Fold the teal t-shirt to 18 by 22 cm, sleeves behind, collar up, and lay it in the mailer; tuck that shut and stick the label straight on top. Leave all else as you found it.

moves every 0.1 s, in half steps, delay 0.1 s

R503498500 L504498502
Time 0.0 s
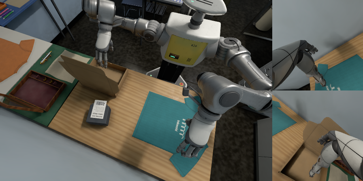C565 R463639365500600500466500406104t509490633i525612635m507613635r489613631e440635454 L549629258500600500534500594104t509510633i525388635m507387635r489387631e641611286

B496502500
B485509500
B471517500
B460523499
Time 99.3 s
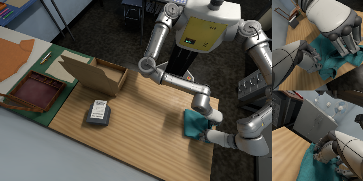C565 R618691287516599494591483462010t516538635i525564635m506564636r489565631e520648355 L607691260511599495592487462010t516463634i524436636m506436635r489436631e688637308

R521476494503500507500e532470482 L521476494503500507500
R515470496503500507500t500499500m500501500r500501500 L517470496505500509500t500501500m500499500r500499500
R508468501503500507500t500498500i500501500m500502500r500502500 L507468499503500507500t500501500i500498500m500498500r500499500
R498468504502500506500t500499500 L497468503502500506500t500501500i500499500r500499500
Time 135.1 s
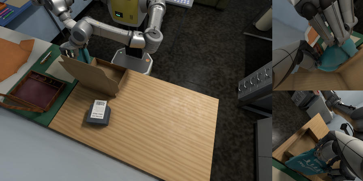C565 R421644393489594468593498463000t518547633i526563636m504563637r488554631e342617476 L410648366485594469592502461001t518454633i526437637m507436637r489445632e525620378

R519512495t506540475 L519514495t505460476
R514508499t506540475 L515510496t505460476
R510506500t506540475 L512506498t505460476
R507504499t506540475 L507504499t505460476
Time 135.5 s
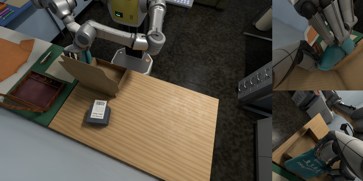C565 R423647392489594468593498463000t518547633i526563636m504563637r488554631e343619474 L412651365485594469592502461001t518454633i526437637m507436637r489445632e527621377

Rt506540475 Lt505460476
Rt506540475 Lt505460476
Rt506540475 Lt505460476
Rt506540475 Lt505460476
Rt506540475 Lt505460476
Rt506540475 Lt505460476
Rt506540475 Lt505460476
Rt506540475 Lt505460476
Rt506540475 Lt505460476
Rt506540475 Lt505460476
Rt506540475 Lt505460476
Rt506540475 Lt505460476
Rt506540475 Lt505460476
Rt506540475 Lt505460476
Rt506540475 Lt505460476
Rt506540475 Lt505460476
Rt506540475 Lt505460476
Rt506540475 Lt505460476
Rt506540475 Lt505460476
Rt506540475 Lt505460476
Rt506540475 Lt505460476
Rt506540475 Lt505460476
Rt506540475 Lt505460476
Rt506540475 Lt505460476
Rt506540475 Lt505460476
R504498502t506540475 L504500502t505460476
R507498502t506540475 L506500501t505460476
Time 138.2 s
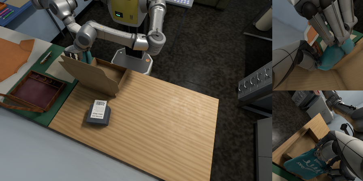C565 R424647392489594468593498463000t518547633i526563636m504563637r488554631e344620474 L413651365485594469592502461001t518454633i526437637m507436637r489445632e528622377

R510500500t506540475 L510502500t505460476e507498499
R512502498t506540475 L512502498t505460476
R516504497t506540475 L514502499500500503500t505460476
R519504498t506540475 L517506496t505460476
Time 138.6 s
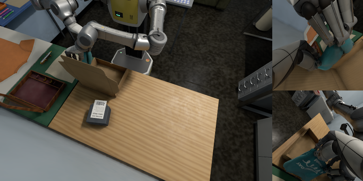C565 R425648391489594468593498463000t518547633i526563636m504563637r488554631e344620472 L414652365485594469592502461001t518454633i526437637m507436637r489445632e530621377

R522506498t506540475 L522508495501502502500t505460476
R523510497t506540475 L522508495501502502500t505460476
R523510497t506540475 L523510494t505460476
R525510496t506540475 L523512494500500503500t505460476
